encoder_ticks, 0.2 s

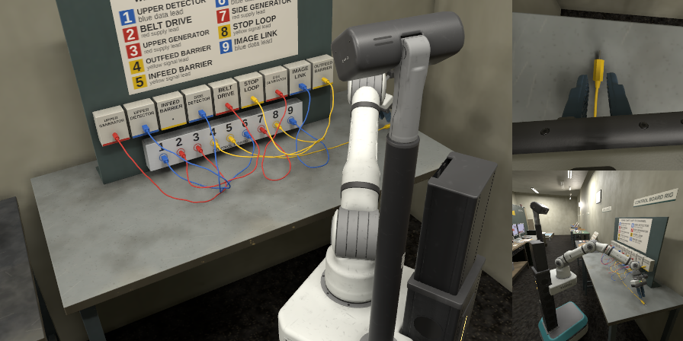R joints 66 53 60 -27 47 56, 317 -741 52, -14 -47 -87, -96 29 0, 21. Torso joints 428. Base. Camera -336 871 936, 52 -66 -54, -81 -59 -6
2794,2652,2733,1746,2578,2686,21,428,0,0,2048

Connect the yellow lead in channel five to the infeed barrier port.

2790,2694,2681,1726,2618,2758,21,428,0,0,2048
